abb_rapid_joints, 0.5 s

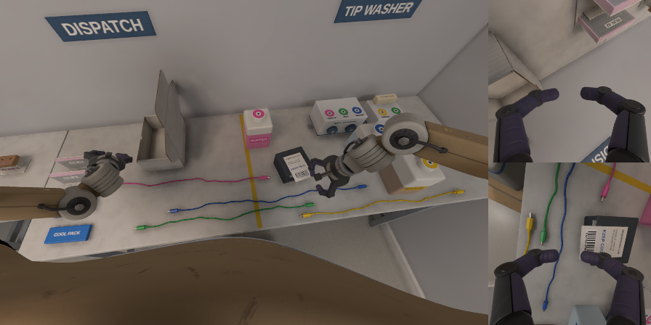R joints 62 40 -87 100 -62 -21 115, 366 -205 935, 11 23 -97, 89 41 20, 29, tips 0 -23 130, 0 22 131. L joints 36 61 -101 101 54 -69 -47, 393 518 958, 64 56 -53, -26 81 53, 28, tips 0 23 130, 0 -22 130. Torso joints 673. Base. Head 6 60. Camera 81 8 1526, 49 5 -87, 10 -100 0
T_ROB_R: MoveAbsJ [62.2,40.2,-87.0,99.9,-62.3,-20.9,114.9], vmax, fine, tool0;
T_ROB_R: g_MoveTo 28.6;
T_ROB_R: Set_thumb [0.0,-22.7,130.2];
T_ROB_R: Set_index [0.0,22.5,130.8];
T_ROB_L: MoveAbsJ [35.8,61.0,-101.4,100.9,53.8,-69.1,-46.9], vmax, fine, tool0;
T_ROB_L: g_MoveTo 28.0;
T_ROB_L: Set_thumb [0.0,22.7,129.8];
T_ROB_L: Set_index [0.0,-21.9,130.4];
Set_torso [673.3];
Set_base [0.0,0.0,0.0];
Set_head [5.7,60.1];

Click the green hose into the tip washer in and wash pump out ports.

T_ROB_R: MoveAbsJ [58.1,27.9,-96.2,94.0,-65.0,-40.4,123.0], vmax, fine, tool0;
T_ROB_R: g_MoveTo 28.2;
T_ROB_R: Set_thumb [0.0,-22.9,130.0];
T_ROB_R: Set_index [0.0,22.3,130.1];
T_ROB_L: MoveAbsJ [13.9,46.5,-65.6,97.8,36.8,-87.3,-20.0], vmax, fine, tool0;
T_ROB_L: g_MoveTo 27.7;
T_ROB_L: Set_thumb [0.0,23.3,129.7];
T_ROB_L: Set_index [0.0,-21.8,130.5];
Set_base [0.2,0.2,0.0];
Set_head [5.7,60.0];
